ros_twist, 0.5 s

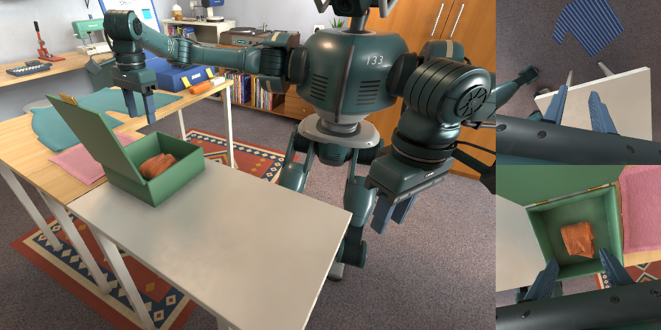R 402 -471 202, 6 -1 -100, -18 -98 0, 63. L 525 125 172, 0 0 -100, 77 -64 0, 33. Base. Camera 873 34 482, -75 -32 -58, -39 92 -1

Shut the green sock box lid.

right_twist: {linear: {x: 0.107, y: -0.018, z: 0.188}, angular: {x: -0.09, y: -0.51, z: 0.01}}
right_gripper: {position: 0.071}
left_twist: {linear: {x: 0.000, y: 0.000, z: 0.000}, angular: {x: 0.00, y: 0.00, z: 0.00}}
left_gripper: {position: 0.033}
cmd_vel: {linear: {x: 0.000, y: 0.000}, angular: {z: 0.000}}
